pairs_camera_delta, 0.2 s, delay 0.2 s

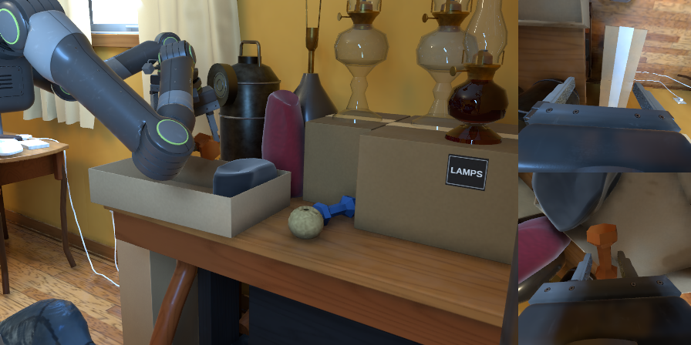R -131 -75 1215, 23 85 47, -90 37 -21, 47. L -264 -166 1510, -1 97 26, -82 -16 55, 110. Camera 396, 1 -97 -26

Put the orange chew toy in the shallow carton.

R: position x=-22 y=+80 z=+37 rotation rx=+0.4 ry=-5.1 rz=-3.4 grip=+21 | L: position x=+0 y=+0 z=+0 rotation rx=+0.0 ry=+0.0 rz=-0.1
